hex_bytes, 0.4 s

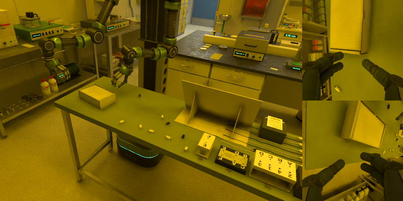R -541 598 1215, 60 79 -14, 77 -62 -17, 30, tips 0 -24 146, 12 23 147, -12 23 146. L -202 627 1212, -53 81 -25, 54 55 64, 36, tips 0 27 145, 12 -26 147, -12 -26 146. Base. Camera 1608, 2 52 85, 100 -4 0

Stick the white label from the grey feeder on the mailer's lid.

7FE7FF7FB800800800C178008008008008008008008008004088495CE90C8B57DCB7B800800800800800800800800800800800800
